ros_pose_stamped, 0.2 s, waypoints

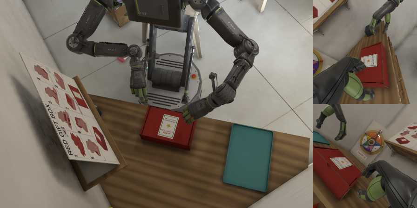R 480 44 979, 49 18 -85, 80 30 52, 40, tips 15 19 124, 24 74 125, 6 75 125, -10 40 66, -21 39 59. L 523 303 1008, 0 -5 -100, -46 89 -5, 70, tips 15 -4 124, 21 -89 125, 4 -89 125, -12 -90 122, -28 -92 108. Base. Camera 1045 382 2315, -37 -18 -91, -25 96 -9
right_pose: {position: {x: 0.4798, y: 0.0442, z: 0.9788}, orientation: {x: 0.549, y: 0.790, z: 0.222, w: 0.156}}
right_gripper: {position: 0.0404}
right_thumb: {thumb_x: 0.0151, thumb_y: 0.0191, thumb_z: 0.1244}
right_index: {index_x: 0.0238, index_y: 0.0742, index_z: 0.1254}
right_middle: {middle_x: 0.0059, middle_y: 0.0748, middle_z: 0.1255}
right_ring: {ring_x: -0.0101, ring_y: 0.0399, ring_z: 0.0660}
right_little: {little_x: -0.0210, little_y: 0.0388, little_z: 0.0595}
left_pose: {position: {x: 0.5230, y: 0.3031, z: 1.0080}, orientation: {x: 0.236, y: -0.972, z: 0.024, w: 0.003}}
left_gripper: {position: 0.0697}
left_thumb: {thumb_x: 0.0152, thumb_y: -0.0044, thumb_z: 0.1243}
left_index: {index_x: 0.0211, index_y: -0.0887, index_z: 0.1252}
left_middle: {middle_x: 0.0041, middle_y: -0.0894, middle_z: 0.1254}
left_ring: {ring_x: -0.0124, ring_y: -0.0897, ring_z: 0.1221}
left_little: {little_x: -0.0276, little_y: -0.0920, little_z: 0.1082}
base: {forward: 0.0000, left: 0.0000, turn_left: 0.000}

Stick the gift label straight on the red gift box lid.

right_pose: {position: {x: 0.4796, y: 0.0439, z: 0.9789}, orientation: {x: 0.550, y: 0.790, z: 0.222, w: 0.155}}
right_gripper: {position: 0.0405}
right_thumb: {thumb_x: 0.0152, thumb_y: 0.0191, thumb_z: 0.1246}
right_index: {index_x: 0.0236, index_y: 0.0745, index_z: 0.1254}
right_middle: {middle_x: 0.0059, middle_y: 0.0749, middle_z: 0.1255}
right_ring: {ring_x: -0.0102, ring_y: 0.0398, ring_z: 0.0660}
right_little: {little_x: -0.0206, little_y: 0.0388, little_z: 0.0595}
left_pose: {position: {x: 0.5174, y: 0.3517, z: 1.0116}, orientation: {x: 0.282, y: -0.959, z: 0.032, w: -0.007}}
left_gripper: {position: 0.0701}
left_thumb: {thumb_x: 0.0152, thumb_y: -0.0038, thumb_z: 0.1242}
left_index: {index_x: 0.0210, index_y: -0.0889, index_z: 0.1252}
left_middle: {middle_x: 0.0041, middle_y: -0.0896, middle_z: 0.1247}
left_ring: {ring_x: -0.0124, ring_y: -0.0900, ring_z: 0.1221}
left_little: {little_x: -0.0275, little_y: -0.0920, little_z: 0.1083}
base: {forward: -0.0001, left: -0.0001, turn_left: 0.000}
